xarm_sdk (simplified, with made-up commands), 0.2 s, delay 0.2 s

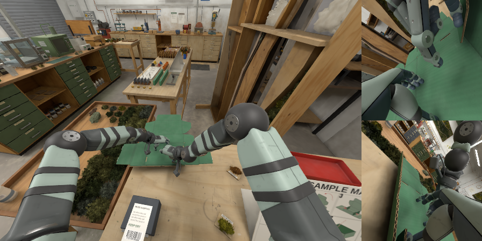R 487 75 59, 21 13 -97, 52 83 22, 44, tips 12 1 101, 12 79 102, 5 37 63, -8 34 56. L 578 119 14, 3 -1 -100, -50 87 -2, 67, tips 5 1 103, 17 -77 106, 3 -80 105, -10 -82 102. Base. Head 0 43. Camera 131 0 664, 73 0 -68, 0 -100 0
right.set_servo_cartesian([487.1, 75.0, 59.4, 166.9, 5.9, 146.6])
right.set_gripper_position(469)
right.move_thumb(11.8, 0.8, 101.1)
right.move_index(12.2, 79.0, 102.3)
right.move_middle(5.1, 36.6, 62.6)
right.move_ring(-8.3, 33.5, 55.8)
left.set_servo_cartesian([578.4, 118.8, 13.8, -178.7, 1.5, -150.3])
left.set_gripper_position(709)
left.move_thumb(5.3, 1.2, 103.4)
left.move_index(17.1, -76.8, 105.8)
left.move_middle(3.1, -80.4, 104.9)
left.move_ring(-10.4, -81.7, 102.2)
base.move(0.0, 0.0, 0.0)
head.move(0.0, 42.9)

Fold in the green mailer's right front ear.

right.set_servo_cartesian([490.0, 74.2, 57.7, 167.0, 5.8, 146.6])
right.move_thumb(10.2, 1.0, 100.4)
right.move_middle(5.0, 36.6, 62.7)
right.move_ring(-8.0, 33.5, 55.4)
left.set_servo_cartesian([571.3, 123.5, -9.9, -179.9, 0.5, -150.1])
left.set_gripper_position(723)
left.move_thumb(12.8, 0.7, 104.4)
left.move_index(17.9, -80.4, 105.6)
left.move_middle(3.5, -79.6, 105.1)
left.move_ring(-10.5, -81.6, 102.2)
base.move(0.2, 0.1, 0.0)
